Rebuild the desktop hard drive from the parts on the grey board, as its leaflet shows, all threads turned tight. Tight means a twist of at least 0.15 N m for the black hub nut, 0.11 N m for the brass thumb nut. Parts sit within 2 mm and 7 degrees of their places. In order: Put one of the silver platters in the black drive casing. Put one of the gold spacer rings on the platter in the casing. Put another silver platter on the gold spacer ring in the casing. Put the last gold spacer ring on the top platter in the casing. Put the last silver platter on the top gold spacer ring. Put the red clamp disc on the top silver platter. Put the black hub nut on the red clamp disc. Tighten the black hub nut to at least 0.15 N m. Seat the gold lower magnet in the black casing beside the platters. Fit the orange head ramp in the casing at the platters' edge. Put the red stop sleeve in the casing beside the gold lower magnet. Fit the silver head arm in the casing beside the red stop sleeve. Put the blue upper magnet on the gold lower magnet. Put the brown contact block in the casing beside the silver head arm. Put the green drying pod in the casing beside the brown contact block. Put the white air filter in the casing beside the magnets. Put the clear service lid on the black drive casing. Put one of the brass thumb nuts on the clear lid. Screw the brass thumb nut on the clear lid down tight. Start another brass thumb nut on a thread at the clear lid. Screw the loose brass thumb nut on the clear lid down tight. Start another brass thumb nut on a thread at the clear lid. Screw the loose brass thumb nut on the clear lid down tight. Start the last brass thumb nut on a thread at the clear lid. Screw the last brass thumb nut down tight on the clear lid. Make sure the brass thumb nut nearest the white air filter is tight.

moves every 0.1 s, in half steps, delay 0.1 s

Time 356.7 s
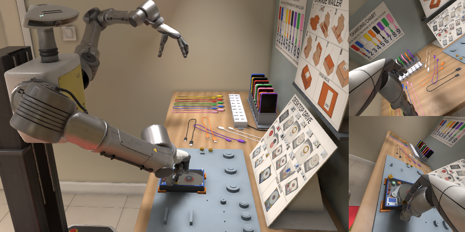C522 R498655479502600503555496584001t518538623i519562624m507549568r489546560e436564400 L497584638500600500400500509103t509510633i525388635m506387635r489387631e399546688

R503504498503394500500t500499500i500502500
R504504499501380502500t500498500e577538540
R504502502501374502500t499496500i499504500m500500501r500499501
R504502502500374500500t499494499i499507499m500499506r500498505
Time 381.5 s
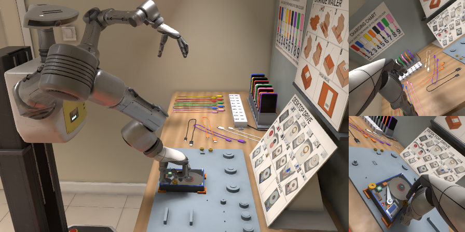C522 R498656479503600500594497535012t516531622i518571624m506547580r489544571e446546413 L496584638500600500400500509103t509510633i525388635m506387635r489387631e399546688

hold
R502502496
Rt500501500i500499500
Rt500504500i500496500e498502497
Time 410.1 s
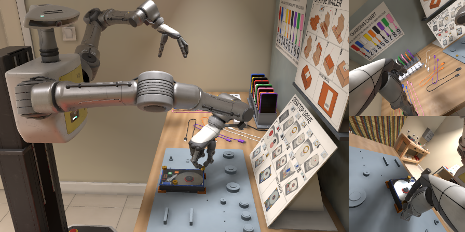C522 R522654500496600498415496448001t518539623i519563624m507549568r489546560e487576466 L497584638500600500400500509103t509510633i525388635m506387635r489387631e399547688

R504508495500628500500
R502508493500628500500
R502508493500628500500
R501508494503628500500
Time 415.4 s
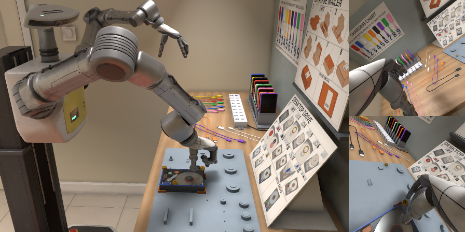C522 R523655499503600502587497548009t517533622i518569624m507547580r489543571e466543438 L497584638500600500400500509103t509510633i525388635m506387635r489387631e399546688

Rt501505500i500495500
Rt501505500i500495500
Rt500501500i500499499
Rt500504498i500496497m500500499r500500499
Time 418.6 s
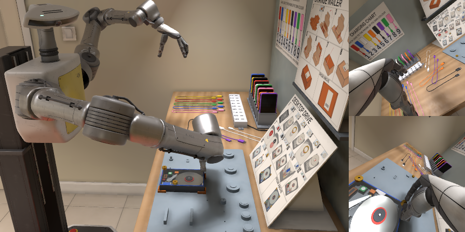C522 R524655500500600502518498598001t518538623i519562624m507549568r489546560e463576419 L496584638500600500400500509103t509510633i525388635m506387635r489387631e399546688

R498504497503548498500t501512495i501492496
Rt501512495
Rt501512495
Rt501511496
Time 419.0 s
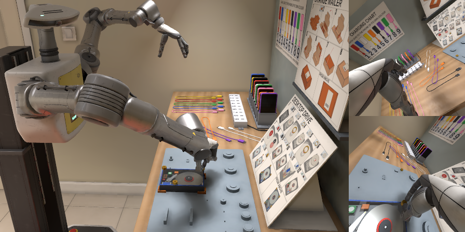C522 R523655499502600503556496582001t518538622i519562624m507549568r489546560e461565419 L497584639500600500400500509103t509510633i525388635m506387635r489387631e399546688

Rt501506498i501495498
Rt500499500i500499500
R502504499500476503500i500501500
R502502499500434503500t500498500e513568498
R503502498501398502500
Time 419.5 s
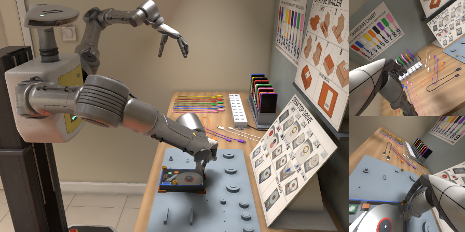C522 R523655499502600503552497586001t518538622i519562624m507549568r489546560e461567418 L496584639500600500400500509103t509510633i525388635m506387635r489387631e399546688

R506502498503380500500t500498500i500501500
R506504501503374500500t499495500i499504499m500500501r500500501
R502502503500374500500t499494500i499507499m500499506r500498505
R501502502498374501500t499496500i499506500m500498508r500497507
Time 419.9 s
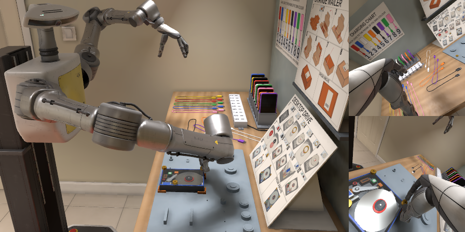C522 R523655499499600504487496599004t517536622i519565624m507549568r489546560e469583424 L497584638500600500400500509103t509510633i525388635m506387635r489387631e399546688

R501502502498372501500i500503500m500498508r500497507
R501502502498372501500m500500506r500499506
R501502502496372501500m500500504r500500504
R501500502496374501500m499501503e536466611
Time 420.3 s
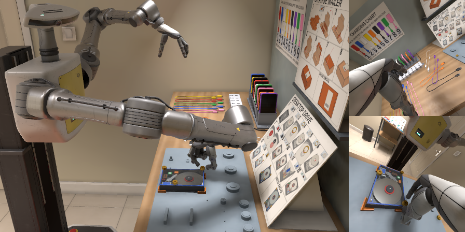C522 R522655500497600504409495542011t516531622i518571623m507546577r489543568e482586447 L497584638500600500400500509103t509510633i525388635m506387635r489387631e399546688

R500500500496374501500
R500500497497374500500r500500501e515438576
R502500496497372500500m500500501e508422567
R502502496496372498500
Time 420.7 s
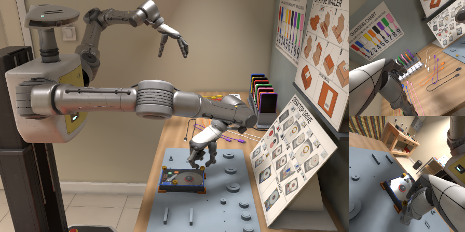C522 R522655500496600500410496456011t516531622i518571623m506547580r489543571e487578463 L497584639500600500400500509103t509510633i525388635m506387635r489387631e399546688

R502502496498372497500
R502500496499374498500
R502500493500374500500
R502500496500372500500
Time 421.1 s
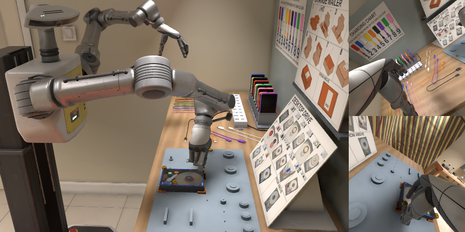C522 R522655500499600497478497402011t516531622i518571623m506547580r489543571e485564466 L497584639500600500400500509103t509510633i525388635m506387635r489387631e399546688

R502500496499372498500
R503500498500374497500
R505502496502374499500
R504502495503374500500
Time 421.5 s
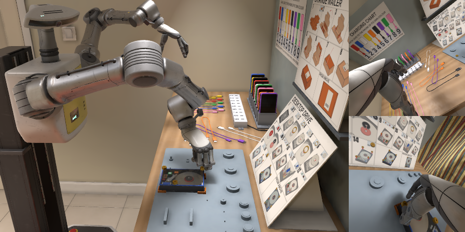C522 R522655499502600496563496422011t516531622i518571623m506547580r489543571e480553457 L496584638500600500400500509103t509510633i525388635m506387635r489387631e399547688

R502502496502374499500
R502502496502376499500e450476423
R502502499503384500500
R502504499504394502500e475456496
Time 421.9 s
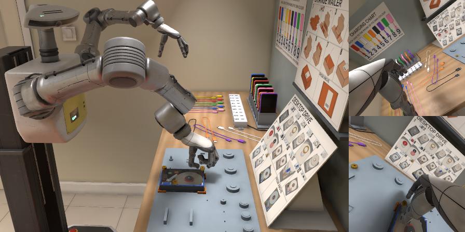C522 R523655499503600498600497500011t516531622i518571623m507547580r489543571e470548439 L496584638500600500400500509103t509510633i525388635m506387635r489387631e399546688

R504502499504430499500
R508498497
hold
R502502496503500500500
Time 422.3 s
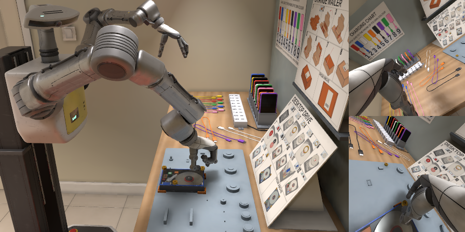C522 R523655499503600501588497548011t516531622i518571623m507547580r489543571e467542438 L497584639500600500400500509103t509510633i525388635m506387635r489387631e399547688

Rt500502500i499499500
R503504498t501505500i500496500
R503504498500504500500t501505500i500495500
R500506497498540501500t501505500e506524488
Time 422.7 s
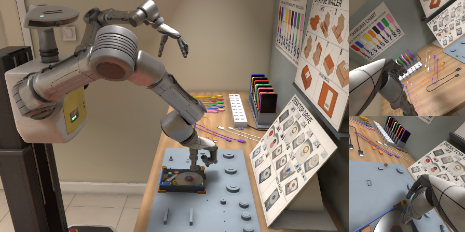C522 R523655499503600502588496548009t517533622i518570624m507547580r489543571e466542438 L497584638500600500400500509103t509510633i525388635m506387635r489387631e399547688

R500504497500584500500t501505500i501495500e518538497
R502500496500612500500t501505500i501495500
R502500499499624498500t500501500i500495500
R501502502497628500500t500500499i500495500e562520603
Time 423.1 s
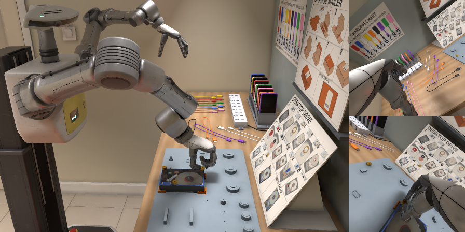C522 R522655498503600501600497502002t517537623i519564624m507547580r489543571e469549437 L496584638500600500400500509103t509510633i525388635m506387635r489387631e399547688

R502506503497628500500i500495500
R502504503497626500500i501495500
R500506500496626501500i500499500e545542596
R500506500497628502500t501506499i501496498m500500499r500500499e537540592
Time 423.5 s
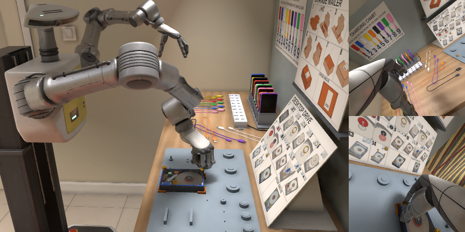C522 R522655499502600498564497424002t517535623i519560624m507547580r489543571e479555454 L497584639500600500400500509103t509510633i525388635m506387635r489387631e399546688

R501506502498628501500t501507498i501496497m500500497r500500497
R503506500498628501500t501507498
R504506499498628501500t501506498m500500496r500500497
R504506499498626501500t501506498i501494497m500500497r500500497
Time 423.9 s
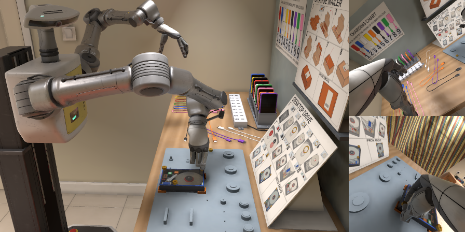C522 R522655499499600496480496402001t517536623i520561624m507547578r489543569e485565465 L496584639500600500400500509103t509510633i525388635m506387635r489387631e399547688

R504506499500626500500t501507498i501493497m500500497r500500497
R506506498500628500500t501508497i501492496m500500497r500501497
R506506498500628500500t501508497i501491495m500500497r500501497e495548464
R505506496500628500500t501509497i501490495m500500497 Le479492496
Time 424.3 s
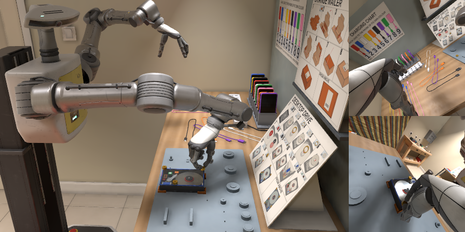C522 R522655500496600498411496454001t517537623i520561624m507547574r489544565e487578464 L497584638500600500400500509103t509510633i525388635m506387635r489387631e399547688

R506506495500626500500t501510497i502489495m500500497r500501497
R506506495502626499500
R505506494502628499500t501510497m500501497r500501498
R504506492503628500500
